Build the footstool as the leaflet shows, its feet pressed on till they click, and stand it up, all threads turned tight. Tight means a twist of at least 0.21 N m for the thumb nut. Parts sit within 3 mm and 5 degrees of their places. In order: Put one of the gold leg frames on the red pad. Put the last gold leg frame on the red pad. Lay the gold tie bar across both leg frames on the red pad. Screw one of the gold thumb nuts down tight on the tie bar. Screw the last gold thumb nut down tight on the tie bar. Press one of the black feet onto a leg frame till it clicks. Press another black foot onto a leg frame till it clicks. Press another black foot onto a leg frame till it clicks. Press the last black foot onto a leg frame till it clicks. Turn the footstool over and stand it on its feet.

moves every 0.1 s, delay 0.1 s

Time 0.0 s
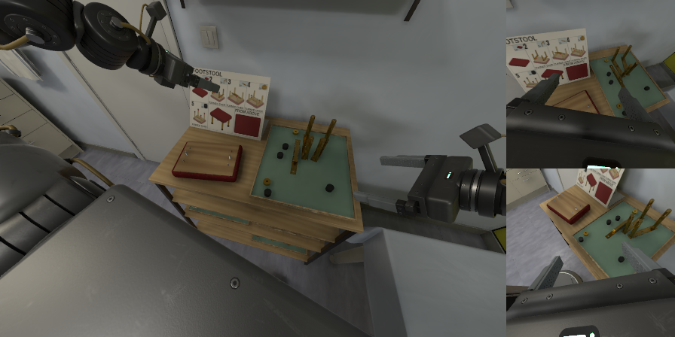C552 R566574300450562560571490570110e653545231 L468554369552559562572509431110e373516310 E528552

hold
R500497500 L500497500
R500490500e500490500 L500490500e500490500
R500482500e500482500 L500481500e500482500
R500477499e500478500 L500477500e500477500
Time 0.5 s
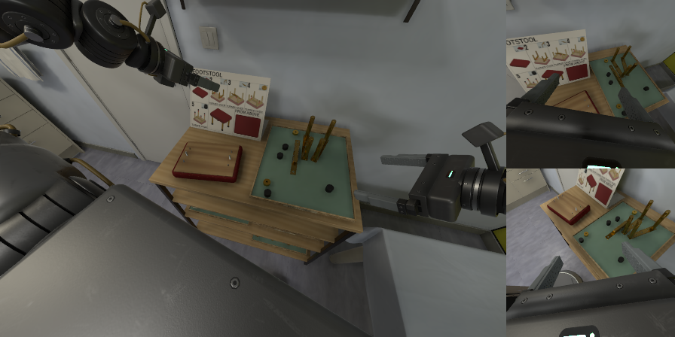C552 R566573301450562560571490570110e653546230 L468553369552559562572509431110e373517310 E528552

R500480499e500480500 L500480499e500479500
R500485500e500485500 L500485500e500485501
L500494500e500494501
hold
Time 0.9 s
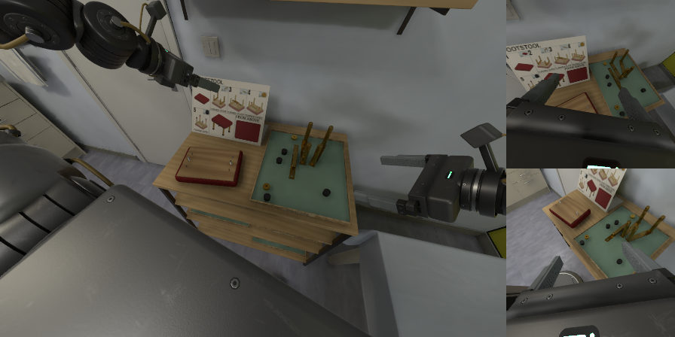C552 R566574301450562560571490570110e653546231 L468553369552559562572509431110e373517310 E528552

hold
hold
hold
R500500499 B498500502
B492500512
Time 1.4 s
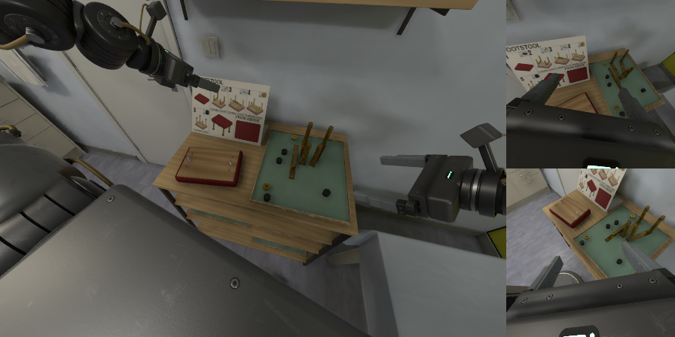C552 R566574301450562560571490570110e653545231 L468553369552559562572509431110e373516310 E528552

B483500528
R497499498 L497499497 B473499544
R495498497 L494498496 B464498557
B458497567
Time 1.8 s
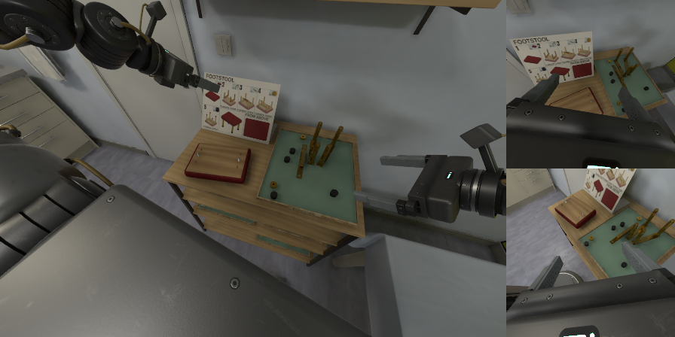C552 R566574300449562560571490570110e652545230 L467554369552559562572509431110e371516309 E528552

R497498498 B455497571
L500499498 B454497571
B456497567
B461498561
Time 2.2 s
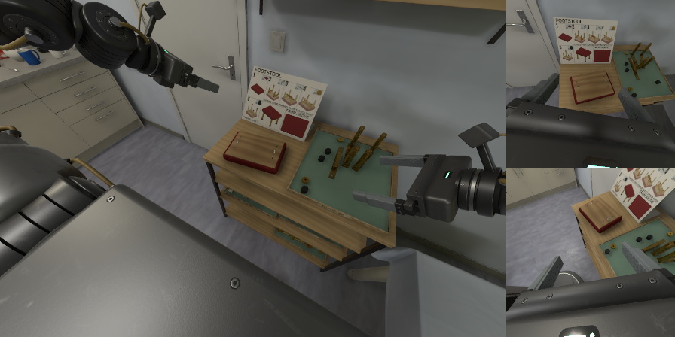C552 R566574301450562560571490570110e654545231 L467554369552559562572509431110e373517310 E528552

B467498551
L502500501 B477499536
R503501502 B486499521
R505502502 L505501504 B498500509
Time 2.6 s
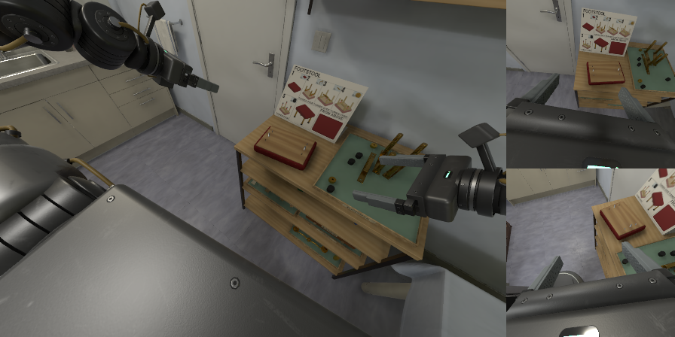C552 R566574301450562560571489570110e654545232 L467553369552558562572509431110e373517311 E528552

L506501503 B512500513
R503501502 L504501503 B526500527
L501502504 B539501544
B550502557
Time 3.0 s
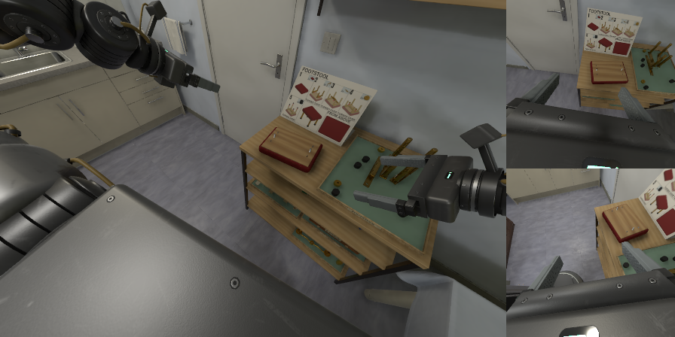C551 R566574301450562561571489569110e653546232 L468553370552558562572509431110e372516312 E528552

R498501505 L497503504 B558503565
B563504570
R500501502 B562504569
B560504566
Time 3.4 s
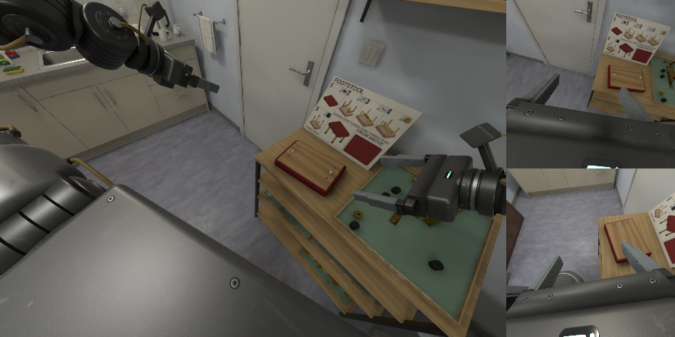C552 R566574301450562560571490570110e653545231 L467554369552559562572509431110e372517310 E528552

B553503558
B545502549
B533502535
L500498497 B519501520
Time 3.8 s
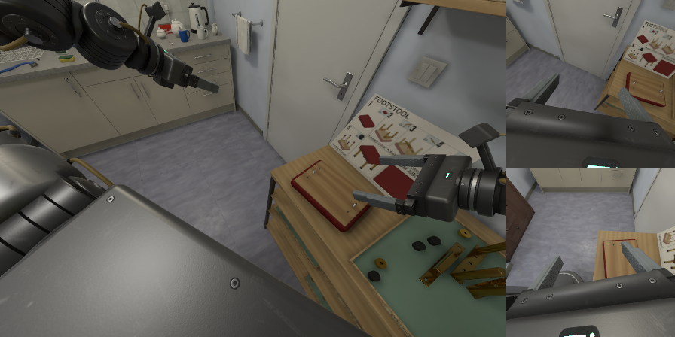C552 R566574301450562560571490570110e653545230 L467554369552559562572509431110e372517309 E528552

R500498495
R500498494 L500497495
hold
hold
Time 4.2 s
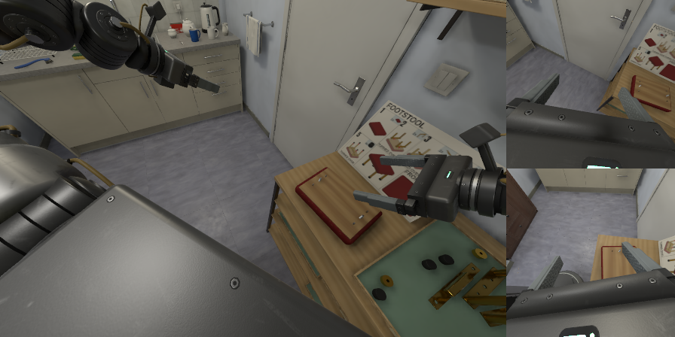C552 R566574301450562560571490570110e653545231 L468553369552559562572509431110e372517310 E528552

hold
hold
hold
hold
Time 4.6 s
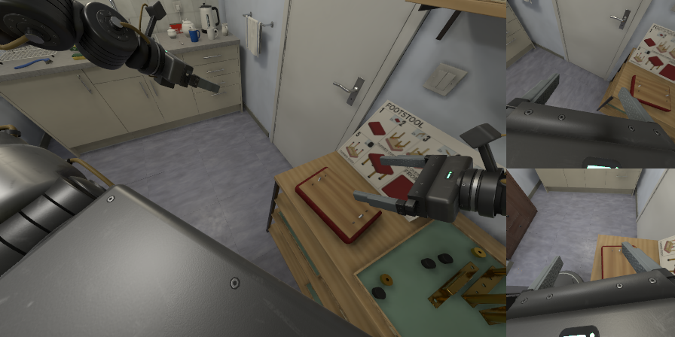C552 R566574300450562560571490570110e653545230 L468554369552559562572509431110e372516309 E528552

E499500
E487499
E462497
E429494
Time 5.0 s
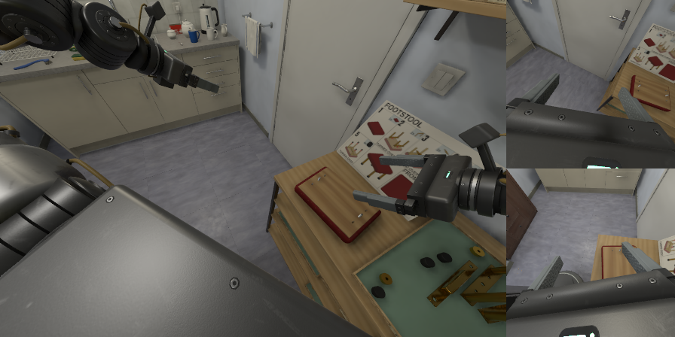C552 R565574301449562560570490570110e653546233 L466553369551559563573509432110e372517309 E528552

E396491
E370489
E353487
E348487
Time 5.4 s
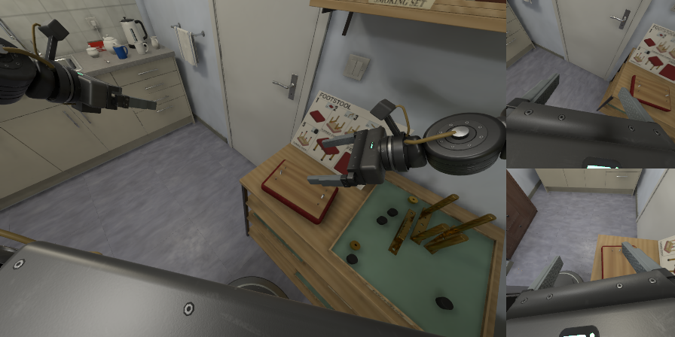C550 R535575318431562537540490591110e641546286 L418554346525559577592509463110e351517255 E507550

E355487
E374489
E402491
E438495
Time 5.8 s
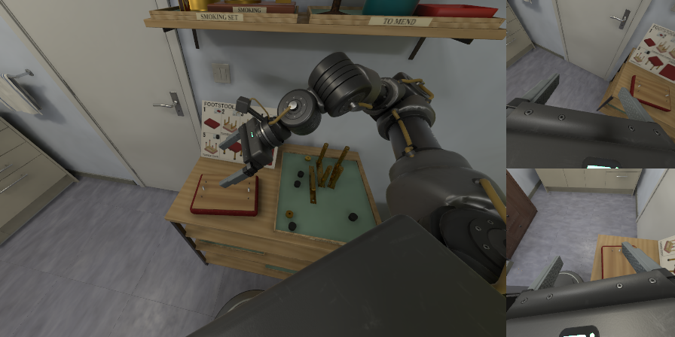C547 R476576319422562491480490598110e582547354 L365555274476559577597509523110e363518162 E471547

hold
hold
hold
hold
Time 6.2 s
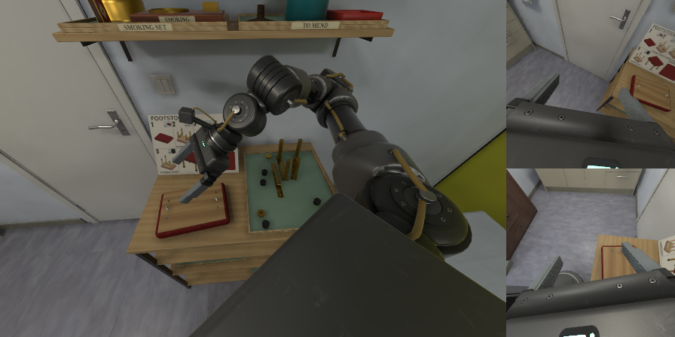C546 R458576311426562475460490591110e554548368 L358556243460559571590509543110e380519133 E459546

hold
hold
R503502504500501499500
R507504510500503499460
R514507520499506498460
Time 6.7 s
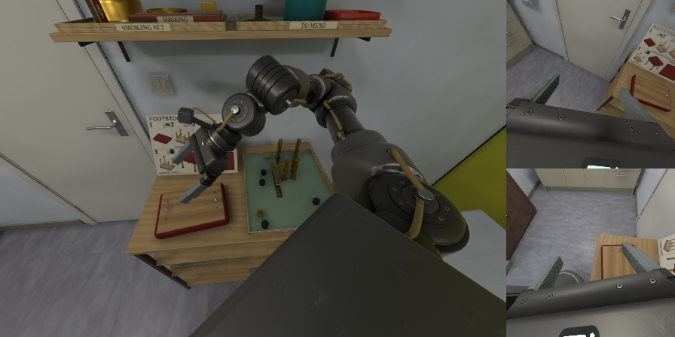C546 R458577312426563475461490591110e554548368 L358556243460559571590509543110e380519133 E459546

R521510529498508496460
R528514538498510495460
R532517544498512494462
R534518547498513494500
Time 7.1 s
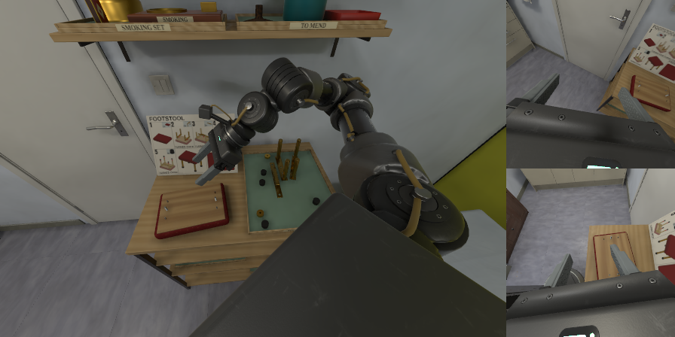C546 R467582325427566482471494596064e566550366 L358556243460559571590509543110e380519133 E459546

R534518548498514493500
R535518548498514493500
R535518548498514493500
R534518547498513494500
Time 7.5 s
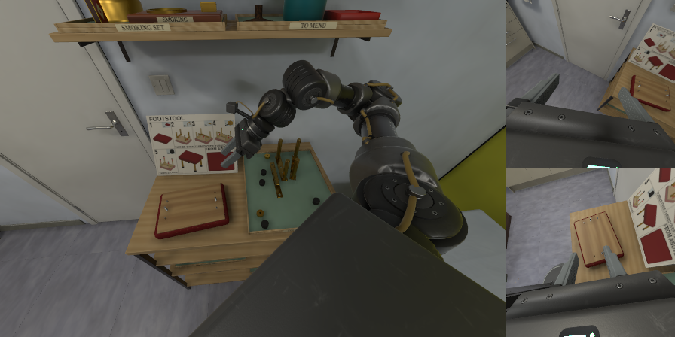C546 R481589344431572494490499600046e585553361 L358556243460559571590509543110e380519133 E459546

R535518547498514493500
R535519548498514493500e523498487
R535519547498514493500e519497489
R534520546498513493500
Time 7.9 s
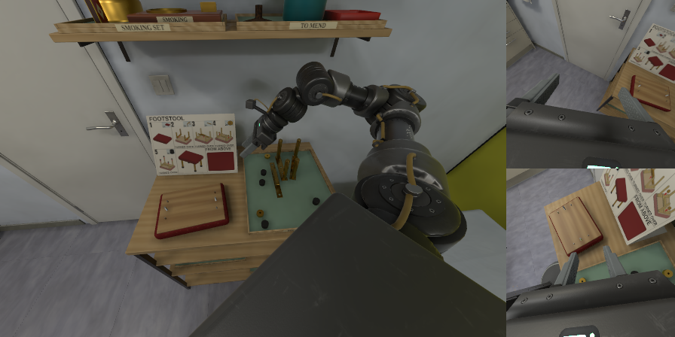C546 R495597364438578504509502600046e596553355 L358556243460559571590509543110e380519133 E459546

R535522546498514493500
R535523546498514493500
R534523546498514494500
R534523545498513494500
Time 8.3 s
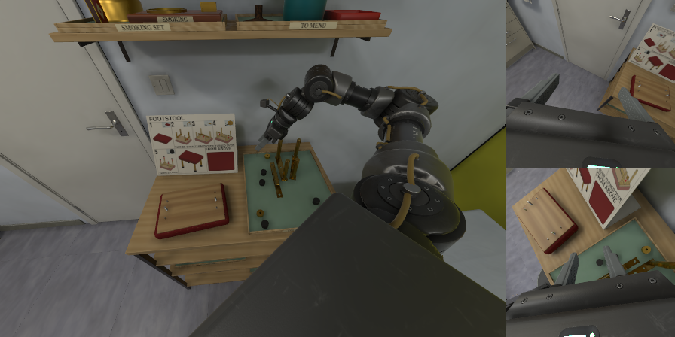C546 R509605383447584512528504596046e601553352 L358556243460559571590509543110e380519133 E459546

R535523546499514493500
R535523546499514493500
R534523546498514493500
R533523545498514493500
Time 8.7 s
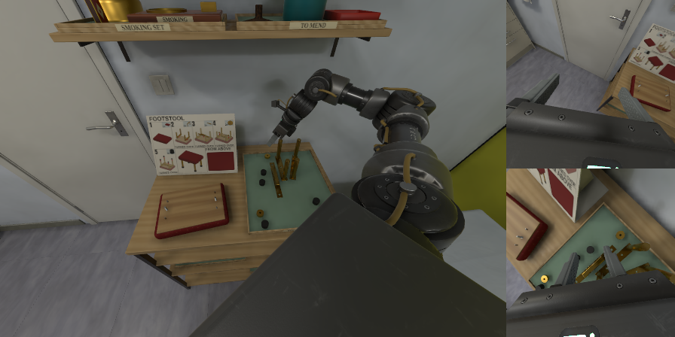C546 R523615401458589519546503589046e601555352 L358556243460559571590509543110e380519133 E459546

R533523544498513493500
R529520539499512494500
R524516533499510495500
R517511523500507496500e488499507
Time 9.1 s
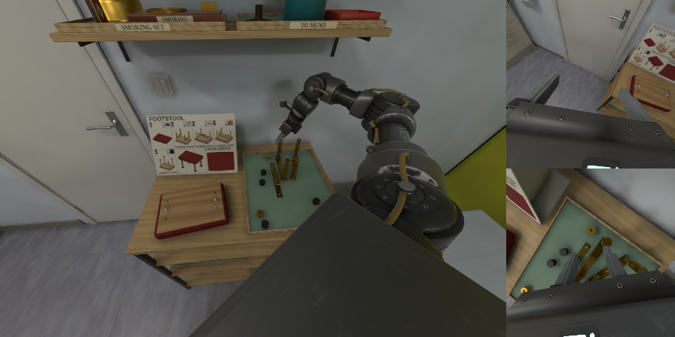C546 R536624418469593522561502579046e596557355 L358556243460559571590509543110e380519133 E459546

R510506514500504497500
R504502506500502499500
hold
hold
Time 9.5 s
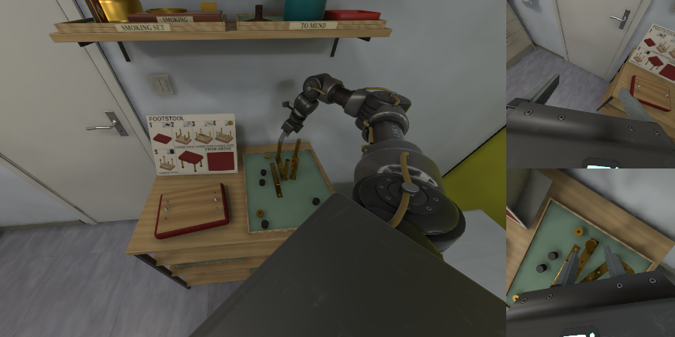C546 R540626423473594523565500576046e592557357 L358556243460559571590509543110e380519133 E459546

hold
R498505502
R497511503
R495519505501500500500
R494524506
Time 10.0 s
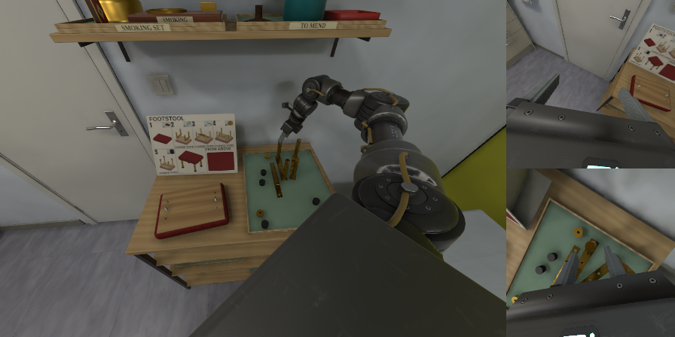C546 R540629424473594523565500576046e591558358 L358556243460559571590509543110e380519133 E459546

R493526507
R493524506
R495517504
R497511502
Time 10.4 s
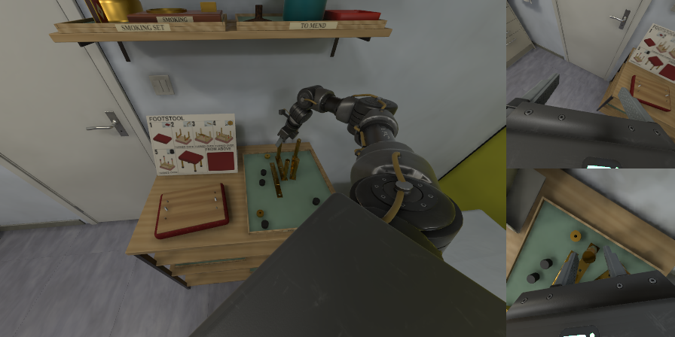C546 R537638427473593523565500576046e587562359 L358556243460559571590509543110e380519133 E459546

R499505501
hold
hold
R500499500500501500460
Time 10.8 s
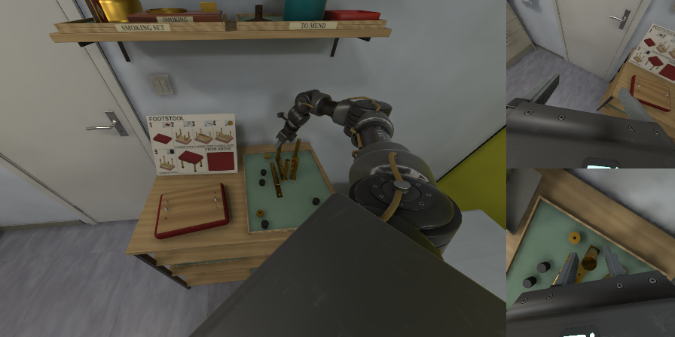C546 R536641427473593524565500576046e586564360 L358556243460559571590509543110e380519133 E459546

R500499500500501500460
R500500500500500500460
R500500500
hold
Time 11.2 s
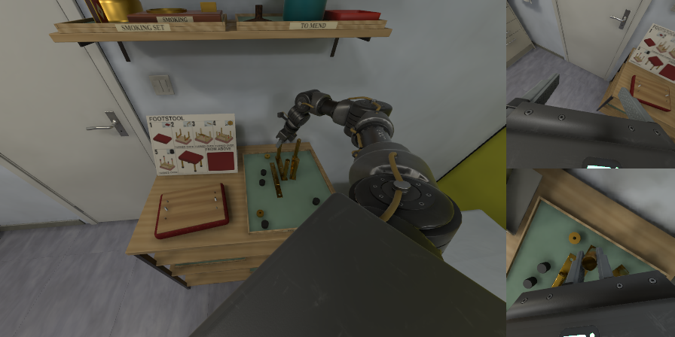C546 R537641427473593524566500575021e586563360 L358556243460559571590509543110e380519133 E459546

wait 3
R500497500
R499493500
R496487498
R491483494
R482479489
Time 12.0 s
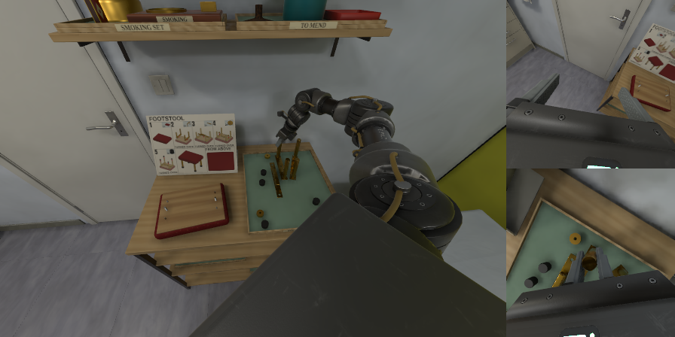C546 R536639427473593524566499575021e586563359 L358556243460559571590509543110e380519133 E459546

R474478485499499500500
R463480480499498500500
R457485475
R452487473499498500500
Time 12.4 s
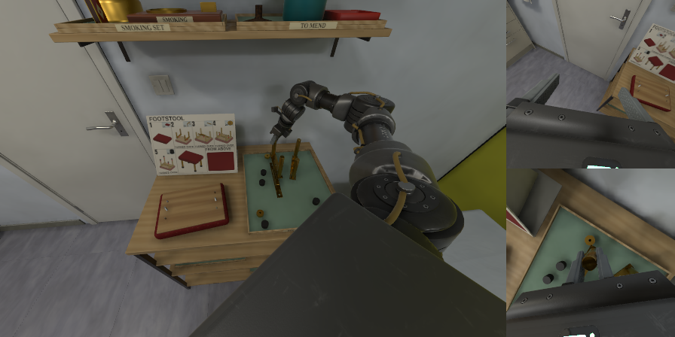C546 R526631422473593524565499576021e585560360 L358556243460559571590509543110e380519133 E459546

R452487473
R452487473499498500500
R452486473500498500500e473493509
R451486472500498500500e469483510
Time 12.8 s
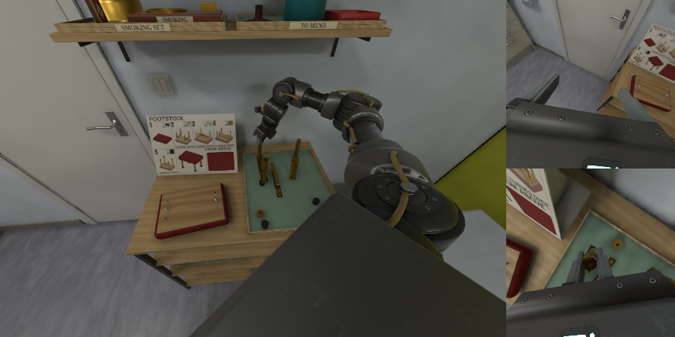C546 R507626411473593523563499577021e577560363 L358556243460559571590509543110e380519133 E459546

R452487472499498500500e467482509
R451487472499498500500e464481508
R452488472499498500500e460479506 Le500500499
R452489473e458479504
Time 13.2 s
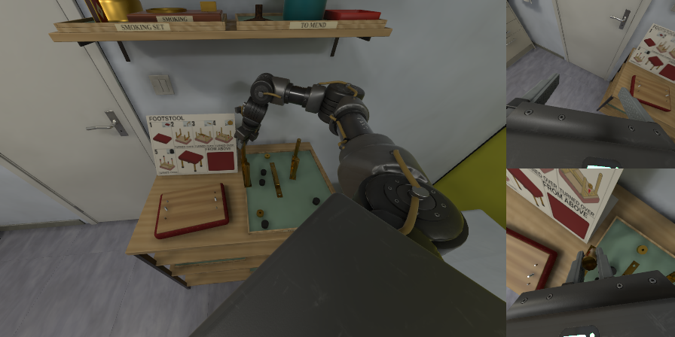C546 R487621399472593523562499579021e563554367 L358556243460559571590509543110e380519133 E459546

R452491473499498500500e456486503
R452494472e453486500
R450496472499498500500e453488498
R452500472499498499500e451493495
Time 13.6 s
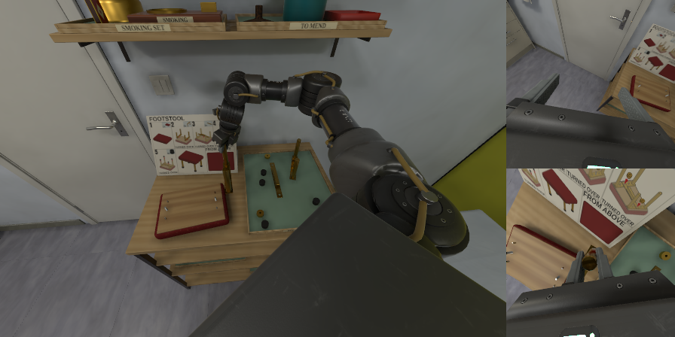C546 R466618388471593522560500580021e546547368 L358556243460558571590509543110e380519133 E459546

R450497472499498500500
R451500472500498500500
R451500472500498500500
R452500472499498500500
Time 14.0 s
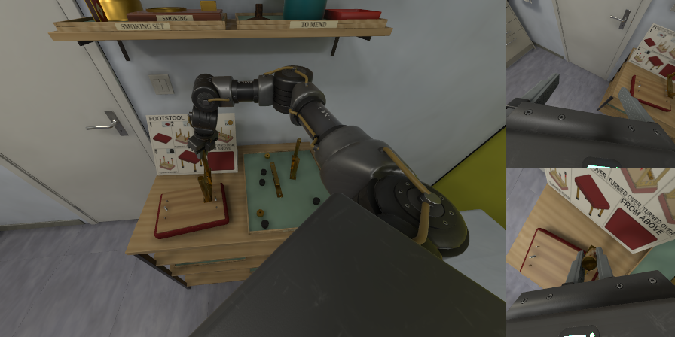C546 R446617377471593521558499582021e526545365 L358555243460559571590509543110e381518133 E459546

R451499472499498500500
R451499472
R451500472500498500500
R455502474
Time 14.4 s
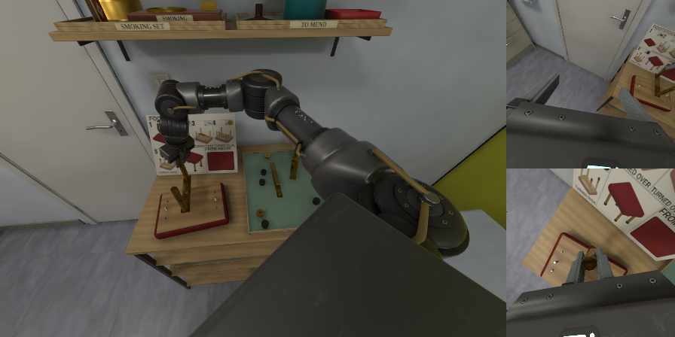C546 R426618366471594520556499583021e506545357 L358555243460559570590509543110e381518133 E459546

R462505478
R472508483499499501500
R481509489
R491508495
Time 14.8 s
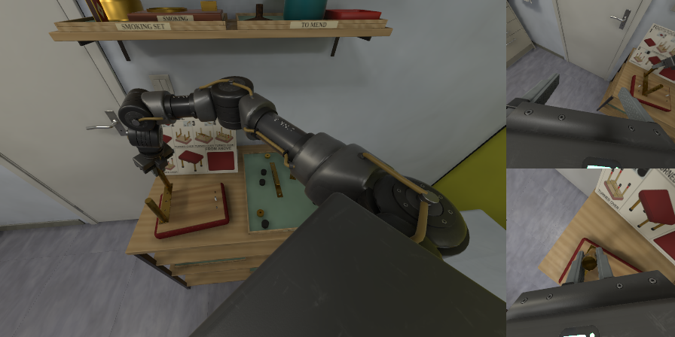C546 R410620356471594520554499584021e490546347 L358556243460559571590509543110e381518133 E459546

R497506497
hold
hold
hold
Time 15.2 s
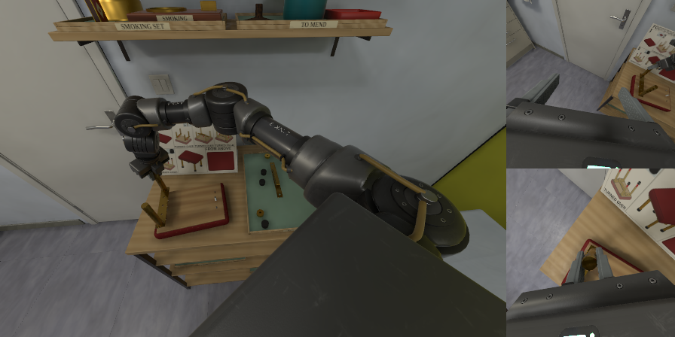C546 R407623355470593520554500584021e488548345 L358555243460559571590509543110e381518133 E459546

R500499500
hold
R501500500
R501502500
R501503500
R501504500499500499500
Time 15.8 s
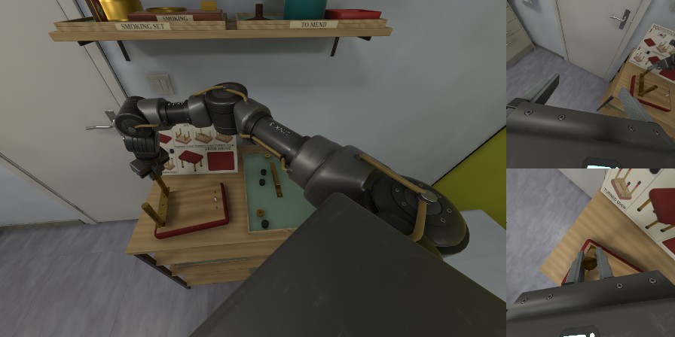C546 R407623355470593520554500584021e488549346 L358555243460559571590509543110e381518133 E459546

R501504500
R501505500
R501505500500500500500
R501505500
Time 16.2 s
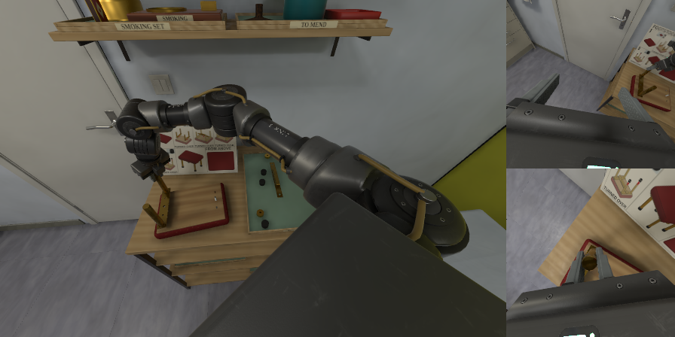C546 R408625355471594519554500584021e487550345 L358555243460559571590509543110e381518133 E459546

R501504499
R500504499
R500505500
R500505500
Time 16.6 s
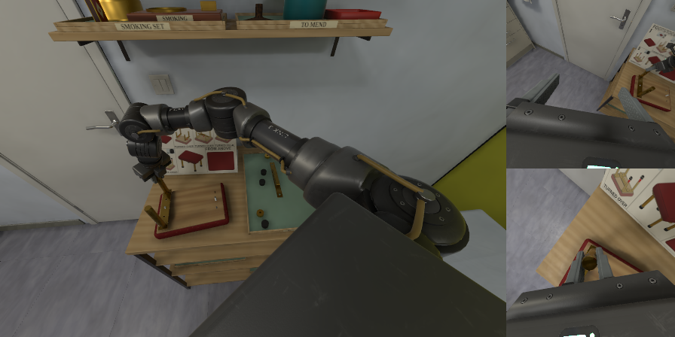C546 R408628355471594520554499584021e487551345 L358555243460559571590509543110e381518133 E459546

R501505499
R501504499
R501504499
R500504500
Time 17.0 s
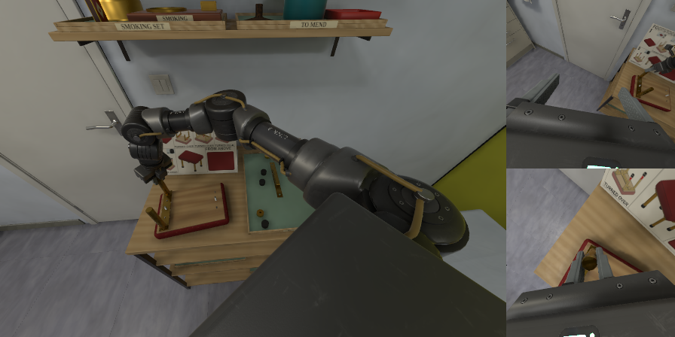C546 R408630355471594520554499584021e487553345 L358555243460559571590509543110e381518133 E459546

R500503500
hold
R500499500
hold
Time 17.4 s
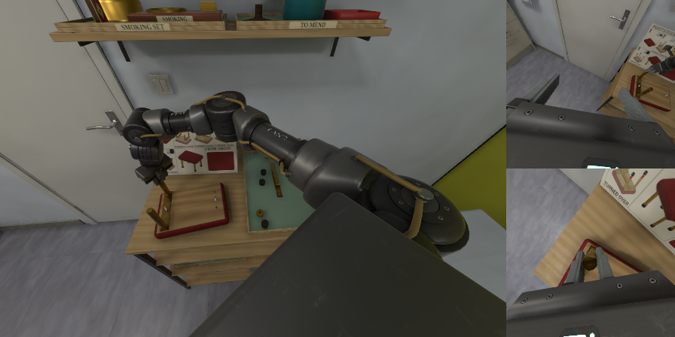C546 R407631355470593520554499584021e487553345 L358555243460559571590509543110e380519133 E459546

hold
hold
hold
hold
R500500500500500500519
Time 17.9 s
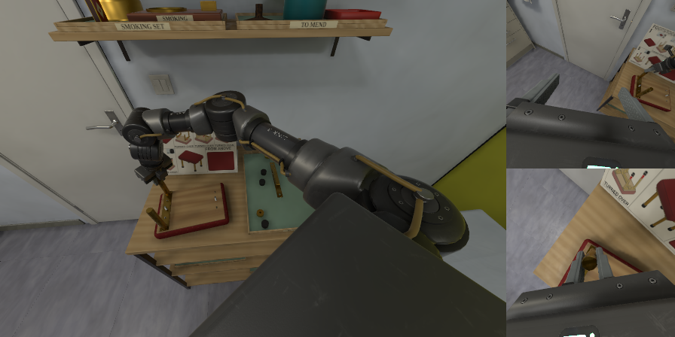C546 R408631355471594520554499584021e487553345 L358555243460559571590509543110e381518133 E459546

hold
hold
hold
R501500500
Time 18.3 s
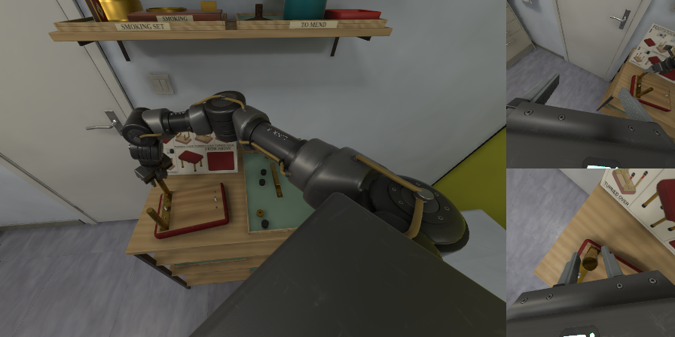C546 R407631355471594520554499584040e487553345 L358555243460559571590509543110e381518133 E459546

hold
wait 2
R500497500
R500493500500500500506
R500486500
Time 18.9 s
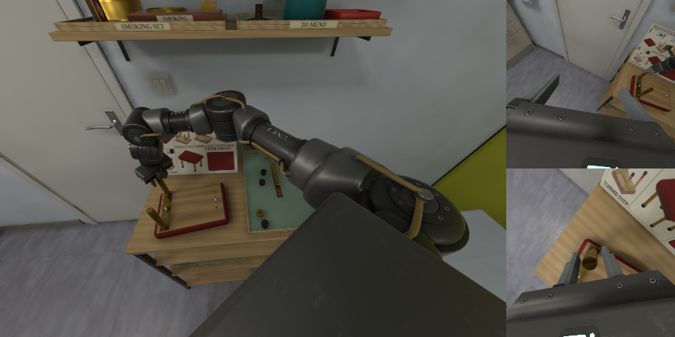C546 R408630355471594520554499584040e487553345 L358555243460559571590509543110e381518133 E459546

R501480500
R501472500
R504466500500501500500
R511467502
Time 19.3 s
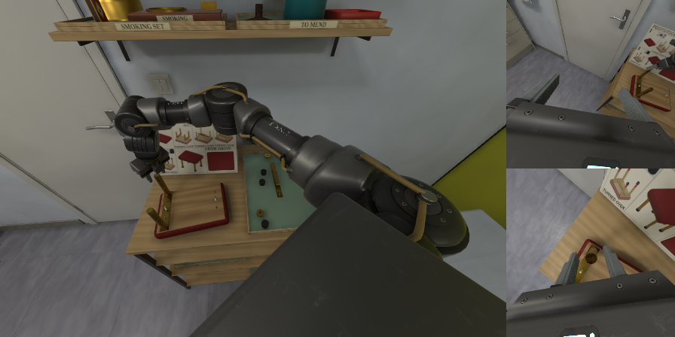C546 R408621355471593520554499584046e487548345 L358555243460559571590509543110e381518133 E459546

R520472504500502500500e518474511
R532480508500503500500e527472516
R543487509499503500500e537477521
R551495511499503499500e544483523
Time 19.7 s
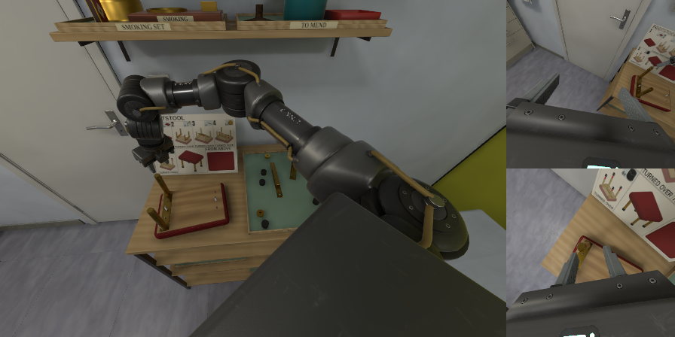C546 R417611357471593521557499582046e495538350 L358556243460559571590509543110e381519133 E459546

R555499511e548485522
R557500511500502500500e551490521
R557500511500503500500e551496519
R556500511499503500500e551499516
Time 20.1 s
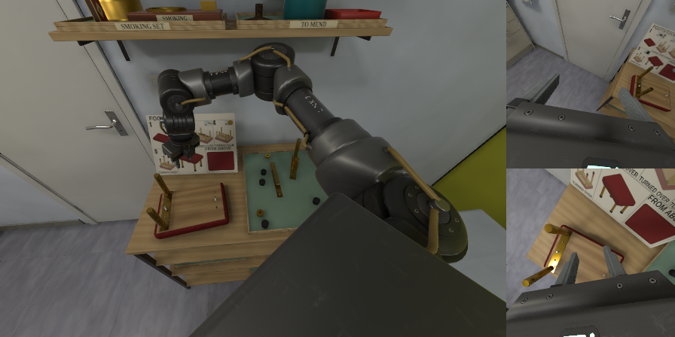C546 R440610362472593522560499580046e514532359 L358555243460559571590509543110e381519133 E459546

R556500512499503499500
R557500512499503499500
R557500512500503499500e554497506
R556500511500503500500e555494502
